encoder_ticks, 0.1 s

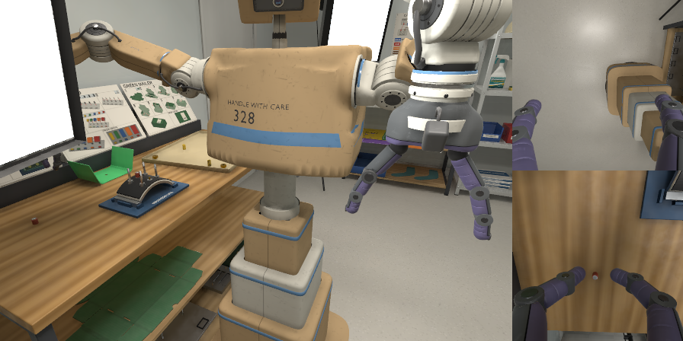R joints -24 117 -5 74 -65 32 -3, 276 -661 165, 0 0 -100, 1 100 0, 28, tips 0 -22 146, 0 22 146. L joints 144 35 -134 99 -75 39 -126, 386 332 286, 0 0 -100, 0 -100 0, 126, tips 0 75 146, 0 -74 147. Torso joints 499. Base. Camera 766 297 485, -83 -41 -38, -44 90 -2
1772,3380,1992,2888,1312,2410,2010,28,0,-22,146,0,22,146,3681,2441,526,3179,1198,2490,612,126,0,75,146,0,-74,147,499,0,0,2048

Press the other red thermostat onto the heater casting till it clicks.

1778,3379,1989,2890,1311,2410,2004,28,0,-22,146,0,22,146,3682,2442,526,3181,1198,2490,612,126,0,75,146,0,-74,147,499,30,-1,2048
